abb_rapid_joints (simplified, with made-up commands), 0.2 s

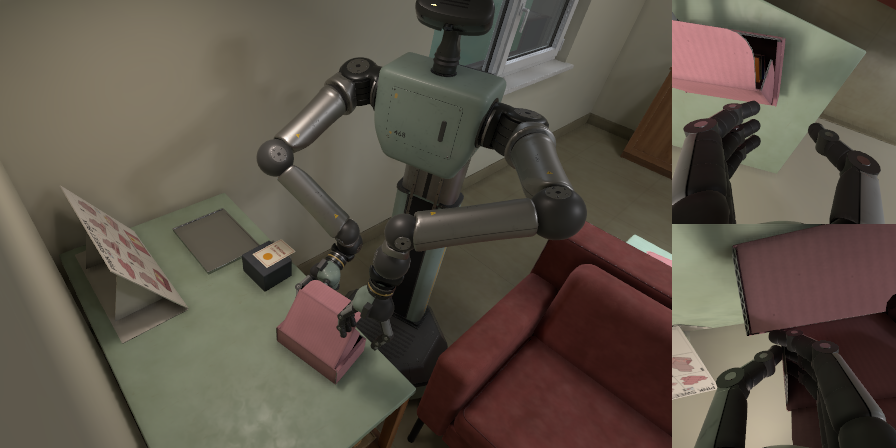R joints 71 13 -128 103 -55 -95 100, 538 -86 873, 93 -5 -37, 9 99 9, 0, tips 0 -9 144, 23 -7 142, 0 6 147, -23 6 147. L joints 96 30 -109 96 -66 -5 66, 585 124 968, 19 -7 -98, 1 100 -7, 56, tips 0 38 145, 23 -35 146, 0 -35 147, -23 -35 147. Torso joints 812. Base. Camera 1142 348 1824, -65 -38 -65, -55 83 7
T_ROB_R: MoveAbsJ [71.5,13.4,-128.3,102.9,-55.4,-95.1,99.8], v10, fine, tool0;
T_ROB_R: g_MoveTo 0.0;
T_ROB_R: Set_thumb [0.0,-8.8,144.5];
T_ROB_R: Set_index [23.0,-6.7,141.9];
T_ROB_R: Set_middle [0.0,5.9,146.9];
T_ROB_R: Set_ring [-23.0,5.6,146.6];
T_ROB_L: MoveAbsJ [96.1,29.5,-108.7,96.1,-65.6,-4.8,65.8], v10, fine, tool0;
T_ROB_L: g_MoveTo 55.6;
T_ROB_L: Set_thumb [0.0,37.8,144.6];
T_ROB_L: Set_index [23.0,-35.4,146.3];
T_ROB_L: Set_middle [0.0,-35.5,146.7];
T_ROB_L: Set_ring [-23.0,-35.4,146.7];
Set_torso [812.3];
Set_base [0.0,0.0,0.0];

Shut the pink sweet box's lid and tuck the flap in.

T_ROB_R: MoveAbsJ [71.6,13.7,-128.1,103.1,-55.5,-94.8,99.8], v10, fine, tool0;
T_ROB_R: Set_thumb [0.0,6.7,137.0];
T_ROB_R: Set_index [23.0,-6.5,142.0];
T_ROB_R: Set_middle [0.0,-14.9,135.3];
T_ROB_R: Set_ring [-23.0,-3.5,143.1];
T_ROB_L: MoveAbsJ [95.6,23.9,-108.1,87.7,-65.9,8.3,53.9], v300, fine, tool0;
T_ROB_L: g_MoveTo 56.1;
T_ROB_L: Set_index [23.0,-35.6,146.3];
T_ROB_L: Set_middle [0.0,-35.8,146.7];
T_ROB_L: Set_ring [-23.0,-35.6,146.7];
Set_torso [810.9];
